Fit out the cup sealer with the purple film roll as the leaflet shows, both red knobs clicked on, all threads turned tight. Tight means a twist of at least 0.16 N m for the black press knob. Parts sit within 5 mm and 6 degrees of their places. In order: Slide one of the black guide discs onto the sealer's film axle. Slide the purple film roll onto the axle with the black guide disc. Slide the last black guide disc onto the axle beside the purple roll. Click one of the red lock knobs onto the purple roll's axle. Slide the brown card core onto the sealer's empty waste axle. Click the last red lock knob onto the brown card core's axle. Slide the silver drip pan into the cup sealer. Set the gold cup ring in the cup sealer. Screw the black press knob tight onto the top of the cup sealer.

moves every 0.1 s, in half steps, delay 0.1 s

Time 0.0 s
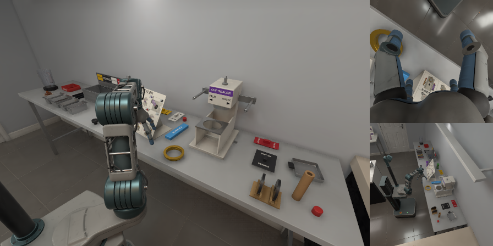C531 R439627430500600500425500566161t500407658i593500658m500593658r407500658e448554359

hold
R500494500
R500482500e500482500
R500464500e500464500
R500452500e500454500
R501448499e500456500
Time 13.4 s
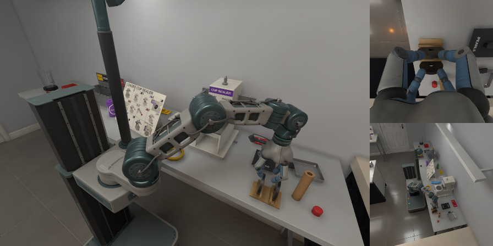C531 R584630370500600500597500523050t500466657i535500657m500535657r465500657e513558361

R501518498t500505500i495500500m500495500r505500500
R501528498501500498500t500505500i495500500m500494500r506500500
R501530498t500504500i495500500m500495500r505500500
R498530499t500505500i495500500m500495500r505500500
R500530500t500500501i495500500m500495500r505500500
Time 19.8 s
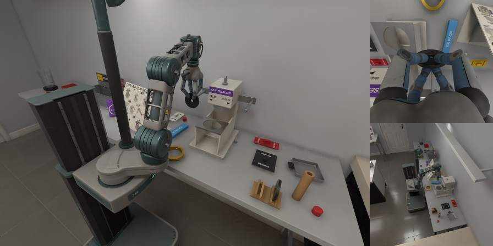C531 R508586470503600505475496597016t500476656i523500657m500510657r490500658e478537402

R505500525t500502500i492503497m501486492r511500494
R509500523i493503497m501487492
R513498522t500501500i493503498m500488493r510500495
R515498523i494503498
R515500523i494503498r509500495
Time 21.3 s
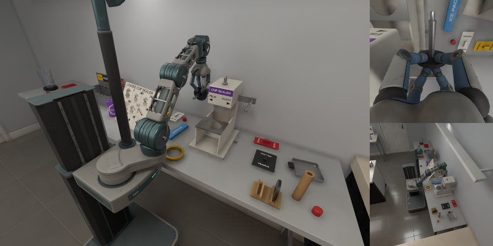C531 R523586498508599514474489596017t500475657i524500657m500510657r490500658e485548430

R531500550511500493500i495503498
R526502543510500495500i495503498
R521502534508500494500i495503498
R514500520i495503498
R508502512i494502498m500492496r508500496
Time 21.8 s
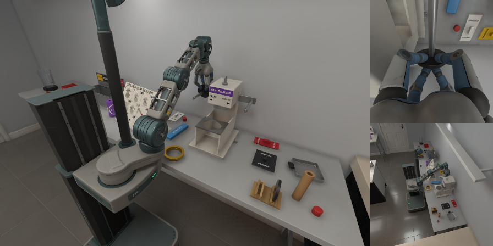C531 R530585509513597521473483595017t500474657i524500657m500510657r490500657e487554439

Ri494502498
R503504503i494502498
Ri494502498
Ri495502498m500494497r506500497
Rt500501500i498501500m500498499r502500499
R501500498t500499500i501500500m500501500r499500500
R501484490t500497500i503500500m500503500r497500500
R496466480t500494500i505500500m500505500r495500500
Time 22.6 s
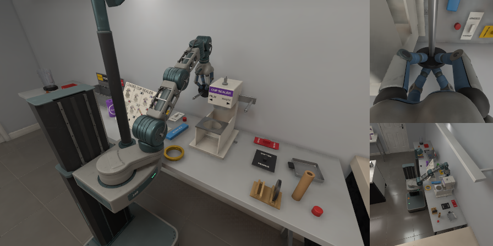C531 R530585509514597522473483595020t500474657i525500657m500512658r488500658e487555441

R484452473500496500500t500482500i518500500m500528499r472500499
R468454473497492500500t500473500i528500500m500538499r463500499
R439464482493486499500t500473500i529500500m500537499r463500499
R406474491490482497500t500486500i516500500
R389482495491480495500t500497500e461468469
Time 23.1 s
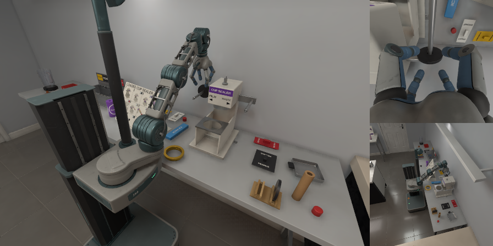C531 R523575504513597521467485593081t500446657i551500657m500546658r454500658e484551438

R385488497491480498500m500504500e463478476
R385496499492482501500t500501500e459482486
R384498501492486504500
R381500501493490505500
R384504504494492508500
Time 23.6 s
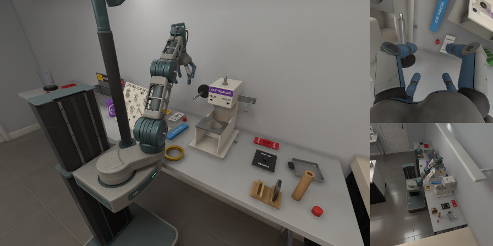C531 R493572504512598515452493588095t500443658i557500657m500557657r444500657e473544433

R389514508494496510500
R395520513495500512500
R416520513495500509500
R441518510496498507500
R469512505
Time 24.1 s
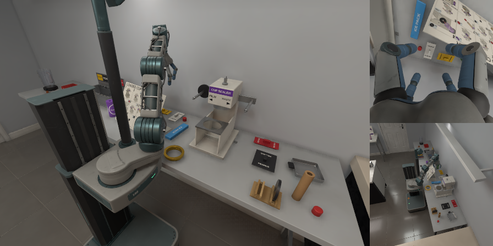C531 R465576506505599511450493586095t500443658i557500657m500557657r444500657e462542434

hold
hold
hold
hold
B498500500
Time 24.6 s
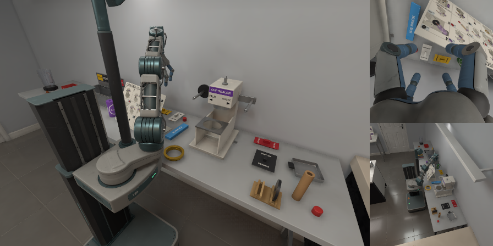C531 R461577506503599510450493586095t500443658i557500657m500557657r444500657e461542434

B491500500
B480500501
B470500501
B461500502
B453500503
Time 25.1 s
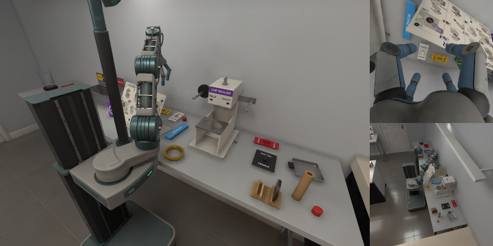C531 R455577511503599510450493586095t500443658i557500657m500557657r444500657e454542438

B446500503
B441500503
B437500503
B435500502
B434500502
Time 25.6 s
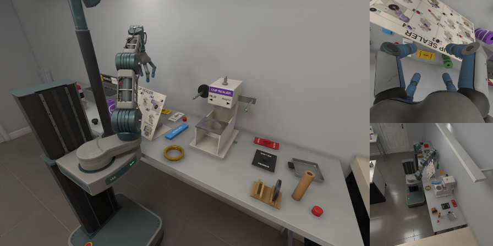C531 R428577527503599510449493586095t500443658i557500657m500557657r444500657e427542455

B435500502
B438500502
B442500502
B448500502
B455500502
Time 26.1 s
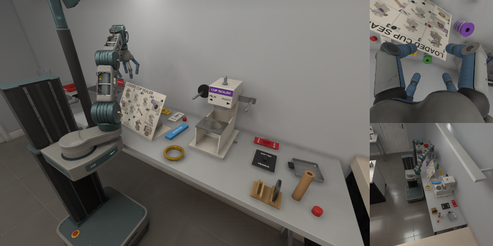C531 R394577547503599510448493585095t500443658i557500657m500557657r444500657e392542476

B463500501
B471500501
B481500501
B492500500
R503500497500500500500
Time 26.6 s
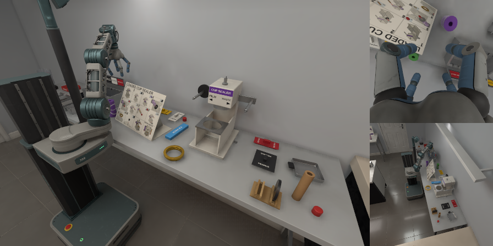C531 R379577556503599510448493585095t500443658i557500657m500557657r444500657e380542483

hold
hold
hold
hold
R484518497
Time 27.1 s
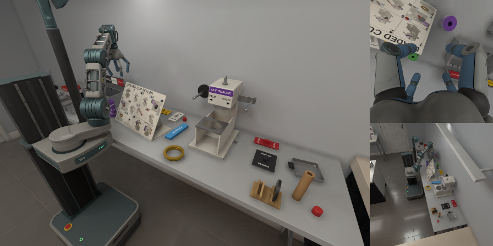C531 R379577555503599510448493585095t500443658i557500657m500557657r444500657e380542483

R467538495499502501500
R454558492495502503500
R450572490493502505500
R450584488492504506500
R454588483492504506500e495514490
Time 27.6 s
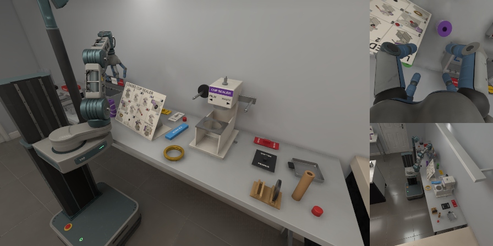C531 R371589554501600507449495586095t500443658i557500657m500557657r443500657e379542481

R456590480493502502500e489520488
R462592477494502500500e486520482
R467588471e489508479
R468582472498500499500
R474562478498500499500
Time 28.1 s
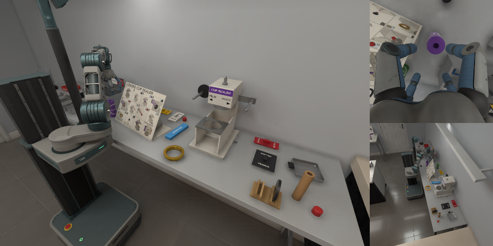C531 R360613548500600501452499587095t500443658i557500657m500557657r443500657e376547477

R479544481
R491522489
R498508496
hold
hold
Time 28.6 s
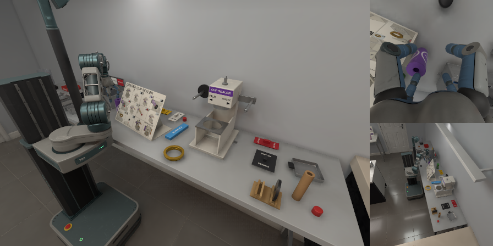C531 R356623545500600500452500588095t500443658i557500657m500557657r443500657e375547475

hold
R514492512494506500500t500512500i488500500m500488500r512500500
R527488524489512501500
R536490532484518500500t500503500i498500500m500497500r502500500
R540492530483522498500t500506498i490500498m500490498r510500498
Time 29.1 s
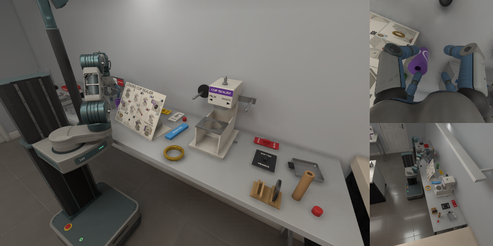C531 R358622547500600496455503589078t500452658i549500658m500549658r451500657e376549479

R541494523481524497500t500503500i496500500m500496500r504500500
R538498515481522497500t500508499i488500498m500488498r512500498
R527500505486518498500t500501501i500500501m500500501r500500501
R518500497491512498500
R512500495496508499500i504500501
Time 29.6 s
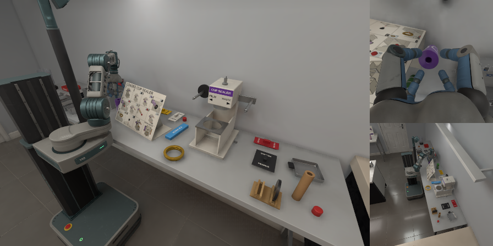C531 R368621552499598481473518595063t500458657i540500657m500540656r460500656e378549493

hold
hold
hold
hold
R503514500
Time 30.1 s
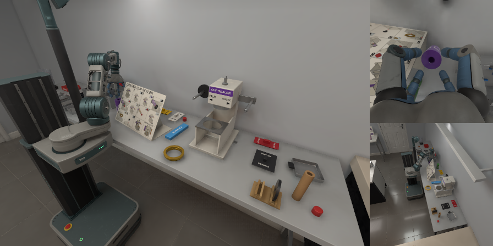C531 R369621551499598479477520595068t500457658i544500658m500543658r457500658e378549494

R504530498500498500500
R504542498
R501544499
R500544500e507532501
R500538500e506528500
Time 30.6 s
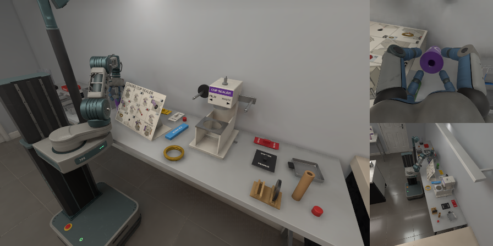C531 R370628551499598479476520595068t500457658i544500658m500543658r457500658e379554494

R501524498
hold
hold
hold
R500500500t500505500i495500500m500495500r505500500
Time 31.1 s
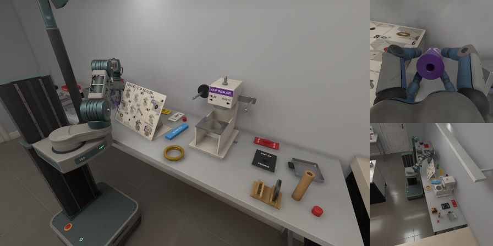C531 R370634551499598479476520595068t500457658i544500658m500543658r457500658e380558494

hold
R500502500t500505500i495500500m500494500r505500500
R499504502t500500499i495500500m500495500r505500500
Rt500499500i499500500m500495500r505500500
Rm500500499r505500500
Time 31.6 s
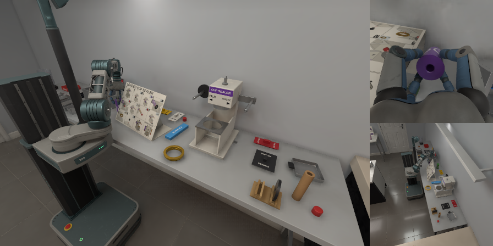C531 R370634551499598479476520595059t500459657i539500658m500537658r463500658e380558494

Rt500509498i489500497m500490497r510500497
R498500499501500498500t500517495i476500492m500479492r521500492
Rt500522492i467500486m500469487r530500486
Ri469500486
hold
hold
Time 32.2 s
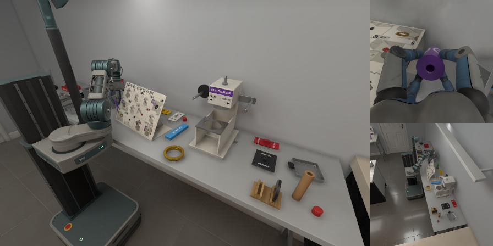C531 R370634551500598480476520595054t500462657i537500657m500535657r465500657e379558494

R500478500
R493458502502498501500
R469446508510492506500
R447444509519486512500
R447438496525482514500
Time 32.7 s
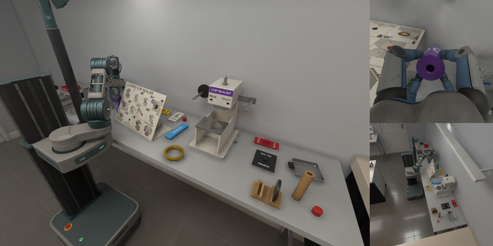C531 R367628552499598482473517595054t500462657i537500657m500535657r465500657e379554493

R463436475529480512500
R491434450533482511500
R513432428534484506500
R534436416533488502500
R547442411530490500500
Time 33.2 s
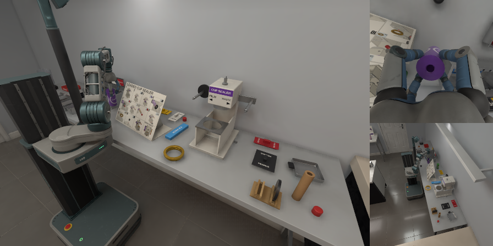C531 R360612544490599509458488590054t500462657i537500657m500535657r465500657e382542468

R558450410527494497500
R564456412525498496500
R568462414522500496500
R571466413521500494500
R573472415519502493500
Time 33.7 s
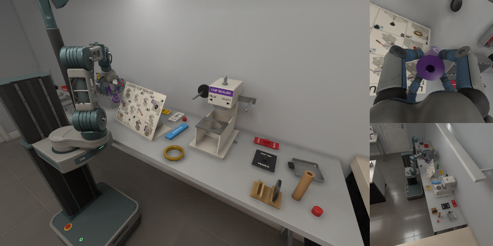C531 R376599522492594534453467582054t500462657i537500657m500535657r465500657e387533428

R574474416518504492500
R578476417519504490500
R580478418519504490500
R581480420518506489500
R582484423516508490500
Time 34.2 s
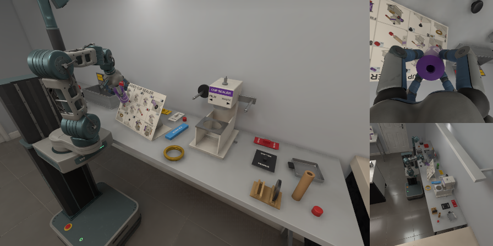C531 R396593500500586551452456576054t500462657i537500657m500535657r465500657e381533397

R583486424518508489500
R584488422518508489500
R586490424518510489500
R588492428518512489500i469499486m501471487r529499486
R589494429519512487500
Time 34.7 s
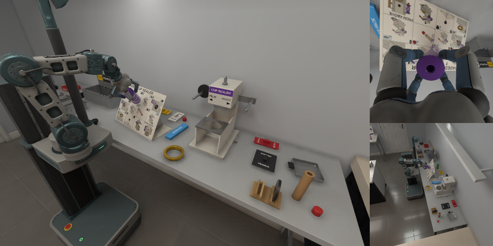C531 R419589480512576564452448571054t500462657i537500657m500535657r465500657e365534386

R589498429519512487500i469499486m501471487r529499486
R591500431520512486500i469499486m501471487r529499486
R594500433519512485500i469499486m501471487r529499486
R594504436519514485500i469499486m501471487r529499486
R595506440520516486500i469499486m501471487r529499486
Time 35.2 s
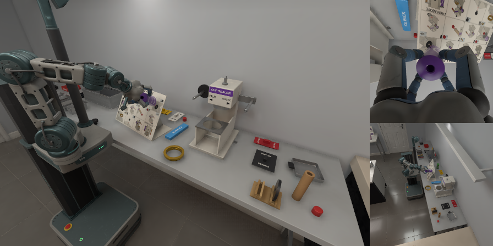C531 R444588462528562574453442567054t500462657i537500657m500535657r465500657e365532389

R597508444522516484500i469499486m501471487r529499486
R599512446523516483500i469498486m501471487r529498486
R600516453524516481500i469498486m501471487r529498486
R602518462526518483500i469498486m501471487r529498486
R601520480527518481500t500519493i469498486m501471487r529498486
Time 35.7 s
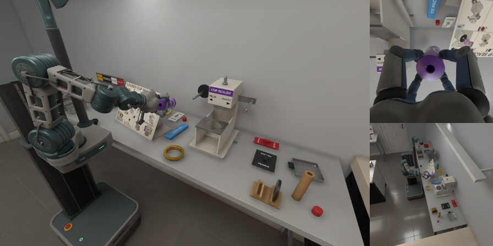C531 R470591447546541579453436561054t500462657i537500657m500535657r465500657e383535386

R596522497527516481500i469498486m501471487r529498486
R570516517520510486500i469498486m501471487r529498486
R543508527514506491500i469498486m501471487r529498486
R516498525i469498486m501471487r529498486
R504498514i469498486m501471487r529498486
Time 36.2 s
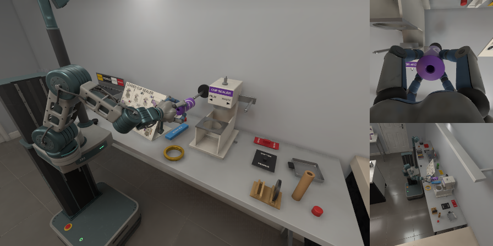C531 R492595447559519579451431553054t500462657i537500657m500535657r465500657e404543385

R499498504501500499500i469498486m502471487r529498486
Ri469498486m502471487r529498486
Ri469498486m502471487r529498486
R499498502503500500500i469498486m502471487r529498486
Ri469498486m502471487r529498486
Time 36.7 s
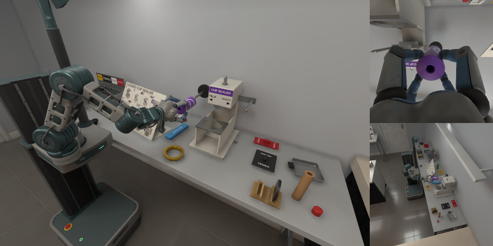C531 R493595448559517579450431553054t500462657i537500657m500535657r465500657e404543385

Ri469498486m502471487r529498486
R502496504501498498500i469498486m502471487r529498486
R505492510503498497500i469498486m502471487r529498486
R510492516505498497500i469498486m502471487r529498486
R511492521i469498486m502471487r529498486
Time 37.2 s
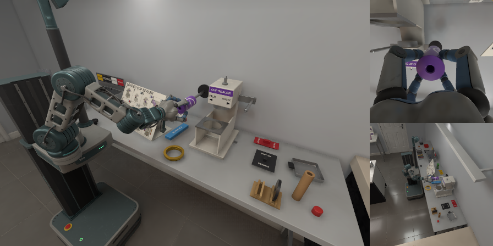C531 R494594450559516580449431551054t500462657i537500657m500535657r465500657e406544386

R511496521i469498486m502471487r529498486
R511498521i469498486m502471487r529498486
R513498522i469498486m502471487r529498486
R516498525i469498486m502471487r529498486
R519498530501500498500i469498486m502471487r529498486
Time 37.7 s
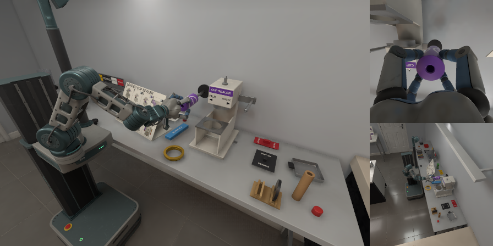C531 R497594456558515580449430550054t500462657i537500657m500535657r465500657e409545389

R524498540i469498486m502471487r529498486
R527498548i469498486m502471487r529498486
R530498551i469498486m502471487r529498486
R530498551i469497486m502471487r529498486
R529498549i469497486m502471487r529497486
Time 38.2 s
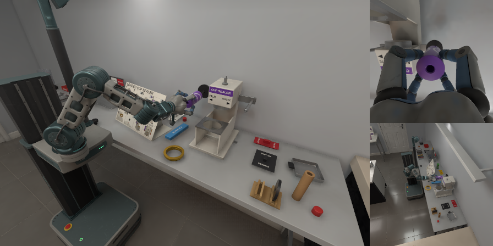C531 R504594467558514580448430550054t500462657i537500657m500535657r465500657e415546396

R529496549i469497486m502471487r529497486
R529498549i469497486m502471487r529497486
R527498548i469497486m502471487r529497486
R525498544i469497486m502471487r529497486
R522498535t500519494i469497486m502471487r529497486
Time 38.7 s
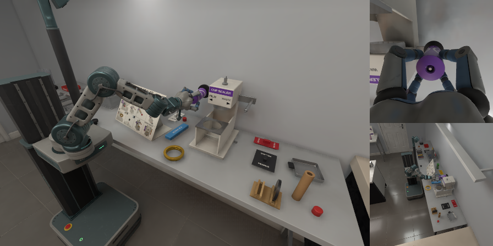C531 R512593480558514580448430550054t500462657i537500657m500535657r465500657e421548405

R517498526i469497486m502471487r529497486
R510498516i469497486m502471487r529497486
Ri469497486m502471487r529497486
Ri469497485m502471487r529497486
Ri469497485m502471487r529497486
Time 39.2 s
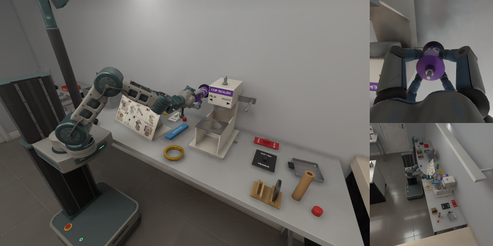C531 R515594485558514580449430550054t500462657i537500657m500535657r465500657e424550409

Ri469497485m502471487r529497486
R498498499500500500500t500515495i476498490m502478491r522498490
Rt500505499i492499498m501492498r508499498
R497498495t500499500i501500500m500501500r499500500
R484500475t500497500i503500500m500503500r497500500e487502478
R472500454t500495500i504500500m500505500r495500500
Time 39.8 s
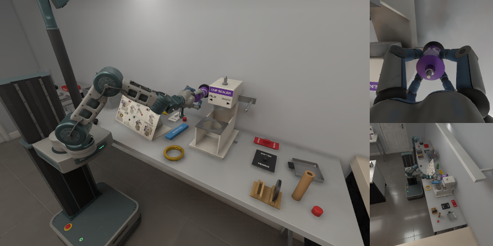C531 R515593485558515580449430550058t500460657i539500657m500537658r464500658e424550409

R462498437499502504500t500493500i507500500m500510500r490500500
R465498437498506509500t500496500i505500500m500508500r492500500
R475502443496512520500m500505500r495500500
R487502448493518529500
R497504452492520530500
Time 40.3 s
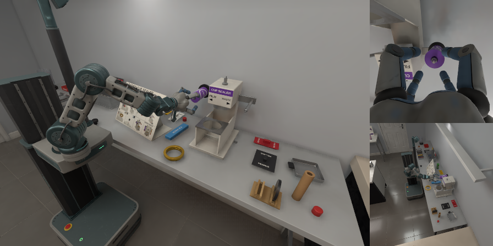C531 R507594469562522576459427555073t500454657i545500657m500546658r454500658e414545400

R501506456492520530500
R506506454491522532500
R506506454491522532500
R504508459493522532500
R507512458493524532500
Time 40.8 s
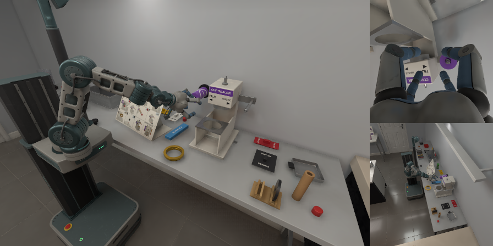C531 R508596457565545561493424565073t500454657i546500657m500546658r454500658e404538400

R506512460492524530500
R505514464493522529500
R506512466493524529500
R505514467493524529500
R505514470493524529500
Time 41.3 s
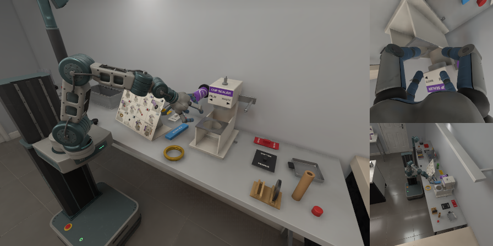C531 R509600446561566544527431567073t500454657i546500657m500546658r454500658e403537402

R504514474495524527500
R504512480496518523500
R502508486497512516500
R501506493498506509500
R500502497
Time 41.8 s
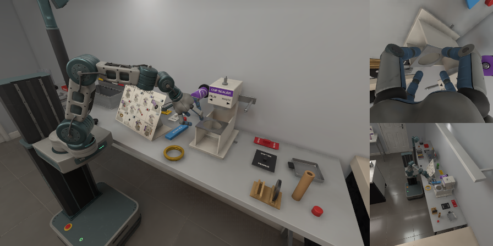C531 R510604440553579532551441562073t500454657i546500657m500546658r454500658e407538405

hold
hold
B502500501
B509500500
R501500499 B519500499
B529500498
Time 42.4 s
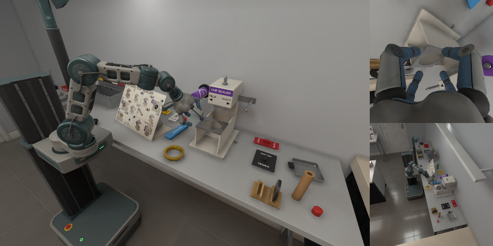C531 R511603440552579531551441563073t500454657i546500657m500546658r454500658e408538404

B538500498
B546500497
B553500497
B558500496
B562500496
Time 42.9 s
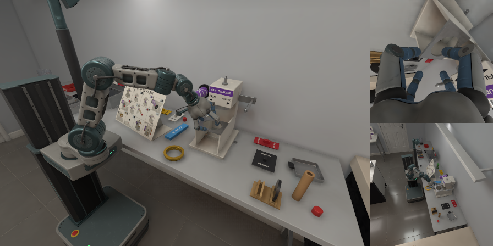C531 R530604427552579531552441562073t500454657i546500657m500546658r454500658e428538392

B565500496
B567500496
B566499496
B564499496
B561500498
